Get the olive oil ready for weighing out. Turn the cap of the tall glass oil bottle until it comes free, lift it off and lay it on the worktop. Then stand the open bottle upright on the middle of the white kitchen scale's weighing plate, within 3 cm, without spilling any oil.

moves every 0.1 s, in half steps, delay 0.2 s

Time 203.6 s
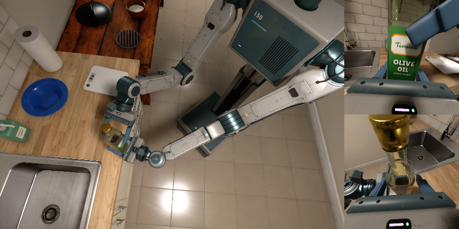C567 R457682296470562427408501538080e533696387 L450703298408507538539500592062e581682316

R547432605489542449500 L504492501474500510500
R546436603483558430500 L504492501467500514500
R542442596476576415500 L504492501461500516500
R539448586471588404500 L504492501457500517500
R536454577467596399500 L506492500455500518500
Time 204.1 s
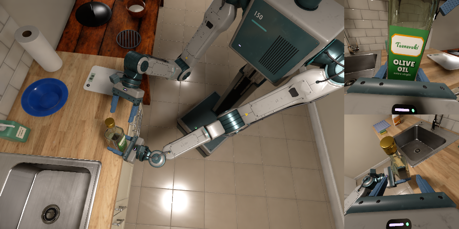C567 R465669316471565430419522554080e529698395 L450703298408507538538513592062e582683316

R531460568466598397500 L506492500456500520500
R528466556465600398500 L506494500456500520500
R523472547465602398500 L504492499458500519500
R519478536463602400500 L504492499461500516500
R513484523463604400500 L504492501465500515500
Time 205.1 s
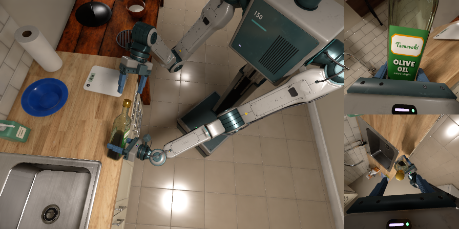C567 R473660335473571435579555526080e521697406 L450703298406505534529566569062e582684318

R493526471473568439500 L504492501
R495520478480548456500
R500514485487532472500
R501508491493518485500
hold
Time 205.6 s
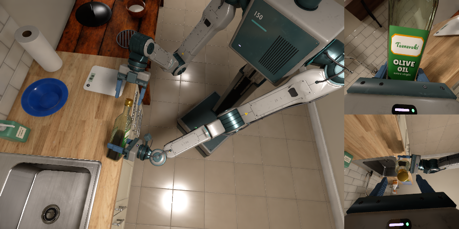C567 R470666329473571434595509471080e525699402 L450703297406505534527571565062e582684318

hold
R504496501
hold
hold
hold
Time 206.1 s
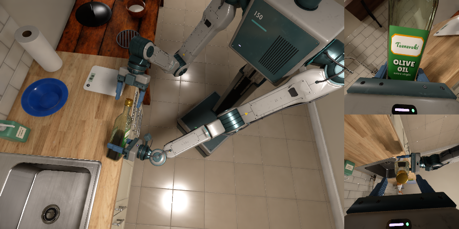C567 R470667328473570435593502463080e526699402 L450703297406505534527571565062e582684318

hold
hold
L506492500
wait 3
R507504502
R509510503
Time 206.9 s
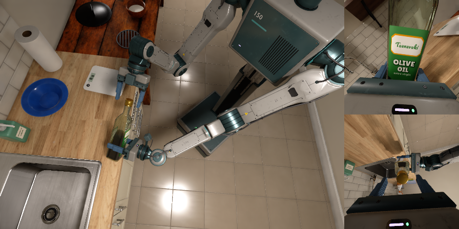C567 R470667328473570435593502463080e526699402 L450703297406505534527571565062e583684318

hold
hold
hold
hold
R504498501500500500460
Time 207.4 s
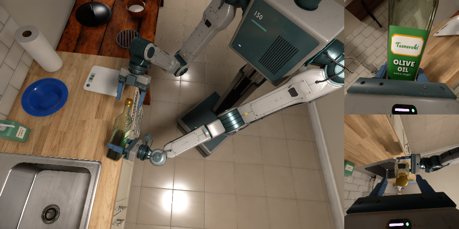C567 R471669328473570434593502463080e527700403 L450703297406505534527571565062e583684318

R504498501500500500460
R504496501500500500460
hold
hold
R504496501500500500460
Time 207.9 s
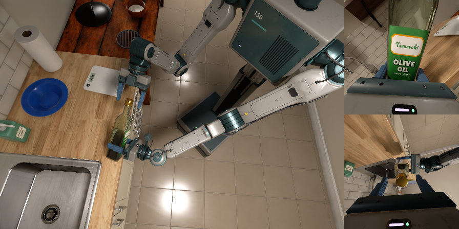C567 R471669328473570435593502463069e527700403 L450703297406505534527571565062e583684318

R504496501500500500460
hold
hold
hold
hold
hold
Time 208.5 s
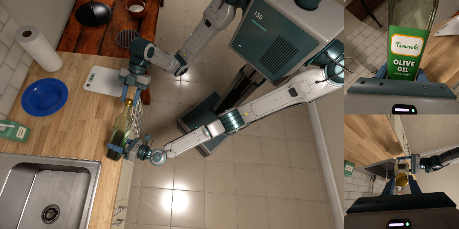C567 R471669328473571435593501463032e527700403 L450703297406505534527571565062e583684318

R504496501502494506500
R504496501511468530500
R505496503524438558500 L505492503
R505496503533414580500
R507496502538402589500 L505492503499502498500
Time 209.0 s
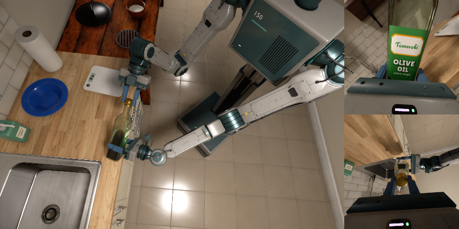C567 R471669328473570434594505466031e527700403 L450703297406504533526571566062e583685318

R506496500539398593500
R506496500539398593500
R506496500541398592500
R507496502540396590500
R507496502542396590500
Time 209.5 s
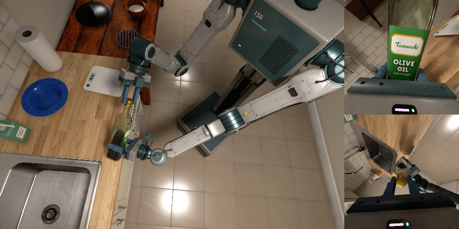C567 R470669328471570434575559530031e528701403 L450703297406505533527571565062e583685318

R507498502543396592500
R507498502543398592500
R505498503543398592500
R505498503543400593500
R505496503543400593500
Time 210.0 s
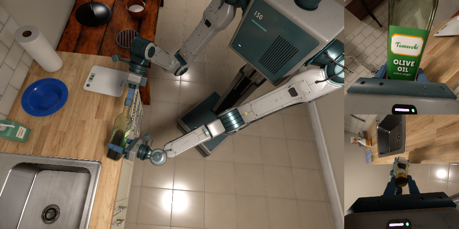C567 R471668328472569433491567574031e528701403 L450703297406505534527570566062e583685318

R505496503541400594500
R504496501541398594500
R504496501541398594500 L504494501
R504496501541398594500
R506496500541398594500
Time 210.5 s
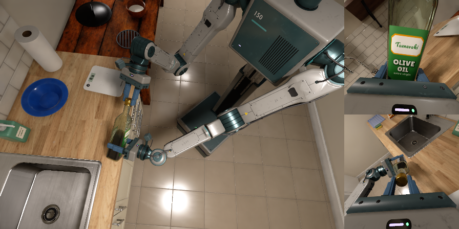C567 R471668328472570434416516552031e527700403 L450702297406505534527571565062e583685318

R507496502541398592500
R507496502541398592500
R507496502541398592500
R507496502541398592500
R507496502543398592500
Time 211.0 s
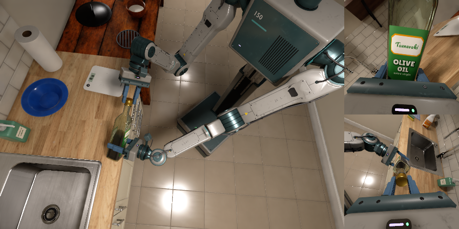C567 R471668328471570434411455491031e527700403 L450703297406505534527570566062e583685318

R507496502543396592500
R507496504543396592500
R507496504543398592500
R506492505540402590500
R506490505531420574500
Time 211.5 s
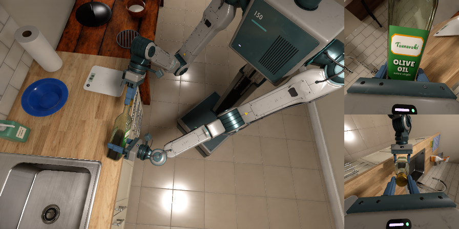C567 R471668329472570434490430430031e527700403 L450703297406505534527571565062e583685318

R508488506521442554500
R508490506512466532500
hold
hold
R504496501
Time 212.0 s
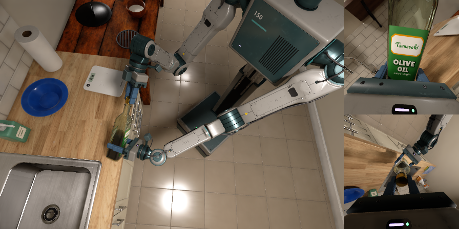C567 R471667330473571435555456429031e526700404 L450703297406505534527571565062e583684318

hold
hold
R508480520501506498500
R510468539502512493500
R496476554505524488500
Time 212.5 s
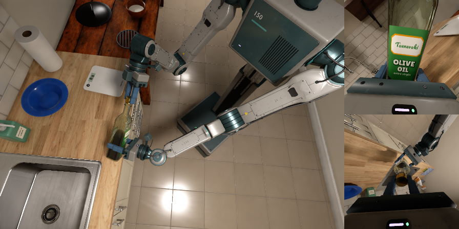C567 R471667330473571435558458430031e526700404 L450703297406505534527571565062e583684318

R475500556507532483500
R458524553508540479500
R448540547510542478500 L504494501502500499500
R444548542510544478500 L504494501508500498500
R441550541510544478500 L504494501515500493500
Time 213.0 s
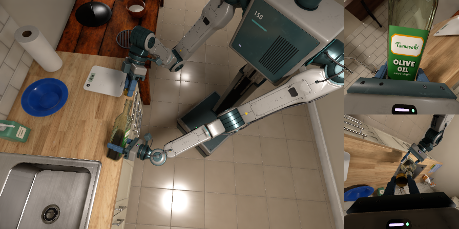C567 R468666338470575441543456421031e521698409 L450703297406505534527571565062e583684318

R443552538510544478500 L506492500524500490500
R444554536510544478500 L506492500532500488500
R445556532510544478500 L507492502539500484500
R445558525510544478500 L505494503543500483500
R446560521510544478500 L505494503545500482500
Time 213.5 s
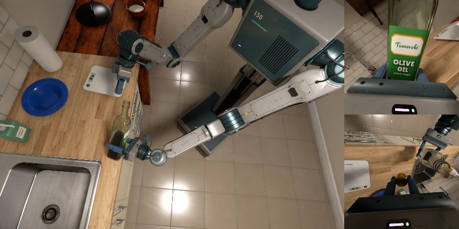C567 R456677346467584456510457410031e518697414 L450703297406506534530562573062e583684318

R446562516510544478500 L504494501545500482500
R447564512510544478500 L506492500545500482500
R450564507510542478500 L506492500543500483500
R451566505509542476500 L507492502539500484500
R451566503510542478500 L505492503536500487500
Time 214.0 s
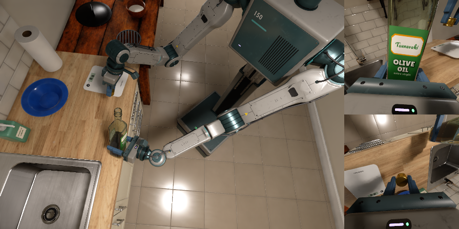C567 R444690350470591472476464410031e515695413 L450703298407507536536533587062e582684317

R451566503510544478500 L505494503532500488500
R451566503510544478500 L505494503526500490500
R451566503510544478500 L506494500520500492500
R453568502508544479500 L506492500515500493500
R457572503508542479500
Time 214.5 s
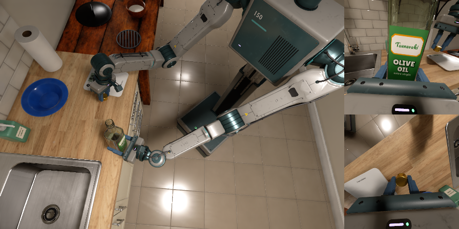C567 R434704351480597486446477419031e511689407 L450703298408507538538507592062e582683316

R463574501509540481500
R471576502509536483500
R480574502508532485500
R488570502505526488500
R496562501503520491500
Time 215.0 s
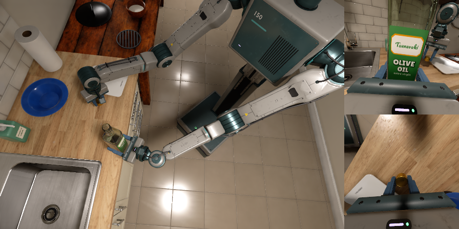C567 R424719351492600496422492437031e505680401 L450703298408508538538500592062e582683316

R501548502502516493500
R504534501503510495500
R504518501501506498500
hold
hold
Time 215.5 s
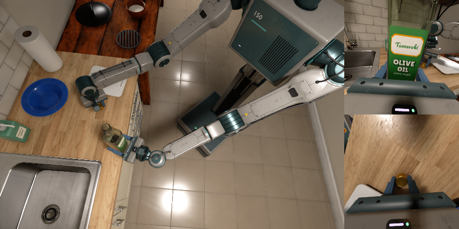C567 R422732351499600500414499449031e502674397 L450703298408508538538500592062e582683316

hold
hold
hold
hold
hold
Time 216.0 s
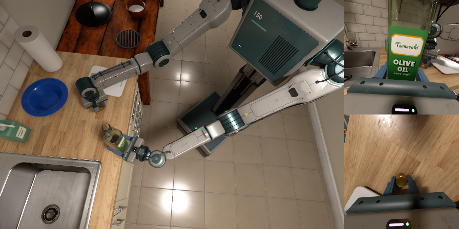C567 R422734351500600500413500450031e502673396 L450703298408508538538500592062e582683316

hold
R507494502
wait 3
R504494501500500500540
R504494501500500500540
R504494501500500500540
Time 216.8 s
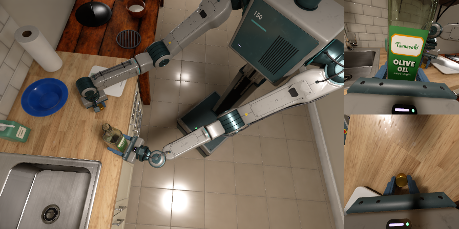C567 R422733351500600500413500450031e502673396 L450703298408508538538500592062e582683316

R504494501500500500540
R504494501500500500540
R504494501500500500540
hold
hold
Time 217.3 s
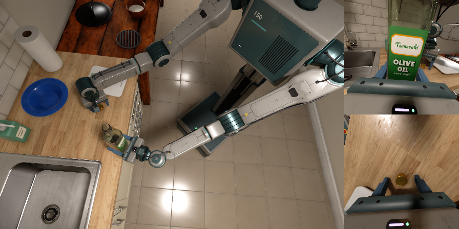C567 R422733351500600500413500450071e501673396 L450703298408508538538500592062e582683316

hold
hold
R507492502
R506472500494504502500
R508446498488510502500
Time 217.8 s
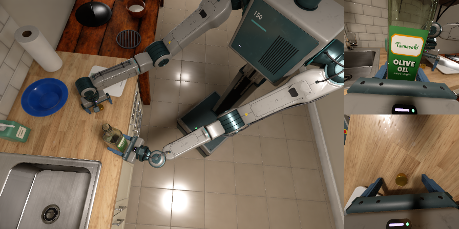C567 R422733351501600500413500450110e501672396 L450703298408508538538500592062e582683316

R515410489479520500500
R527384479470526499500
R547374463463534497500
R567376446459536496500
R584384432456540495500
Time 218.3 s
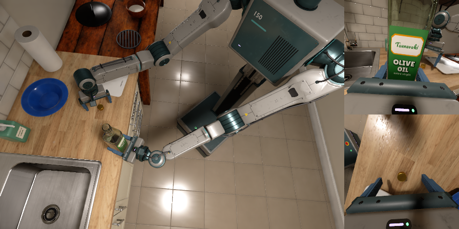C567 R424720349499599488409495460110e502676400 L450703298408508538538500592062e582683316

R592390424455540495500
R595392421453540496500
R597392420453540496500
R597392420453540496500
R595392421453540496500
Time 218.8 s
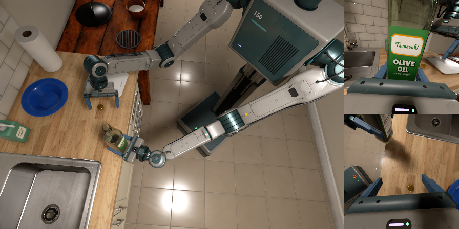C567 R439698335494592460401489489110e508686405 L450703298408507538538500592062e582683316

R595392421453540496500
R589396416453540496500
R573424402455540495500
R551456386459536496500
R521500385468528497500
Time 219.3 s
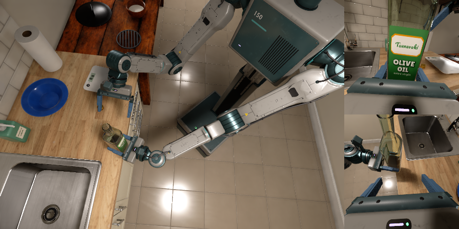C567 R455680321483577439402491517110e519693400 L450703298408508538538500592062e582683316

R497532394479518498500 L504494501
R481548412485512500500
R476548430492508500500
R482538449494504500500
R488528466496504501500
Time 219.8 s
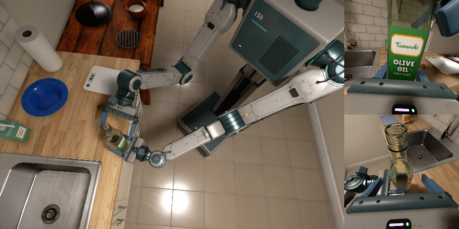C567 R458680298471563428407499536110e531695387 L450703297408507538538500592062e582683316

R494516481
hold
hold
hold
hold
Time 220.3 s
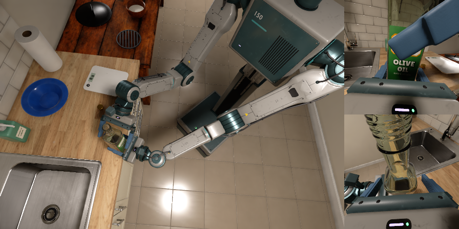C567 R456685292470562427408500539110e533694384 L450703298408507538538500592062e582683316

R504496501
R504496501500500500460
R504496501500500500460
R504496501500500500460
R504496501500500500460
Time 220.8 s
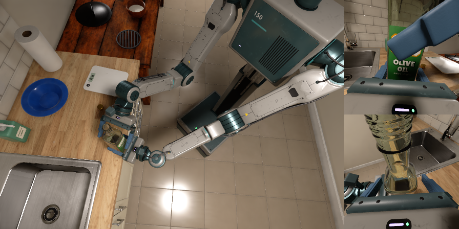C567 R455686292470562427408500539110e533694384 L450703298408508538538500592062e582683316

R504496501500500500460
R504496501500500500460
R502496501500500500460
R502496501500500500460
R505496503500500500490
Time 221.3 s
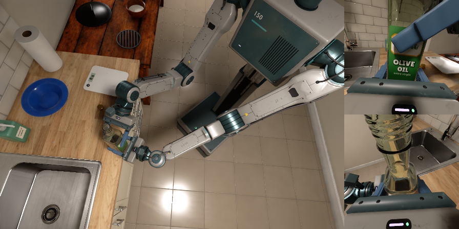C567 R455686292470562427408500539061e533694384 L450703298408508538538500592062e582683316

R505496503500500500490
R505496503501500502490
hold
hold
R502496501
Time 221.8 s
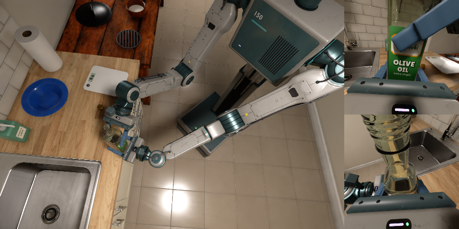C567 R455686292470562427408500539062e533694384 L450703298408507538538500592062e582683316

hold
hold
hold
hold
hold
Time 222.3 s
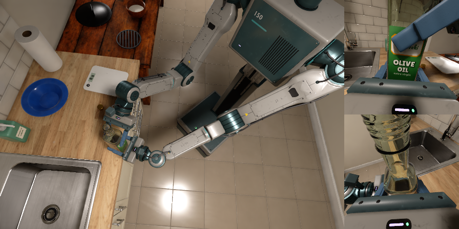C567 R455686292470562427408500539062e533694384 L450703298408507538538500592062e582683316

L505492503501500502540
L505492503501500502540
L506492500500500500540
L506494500500500500540
R504490501498500501500 L507500502500500500522
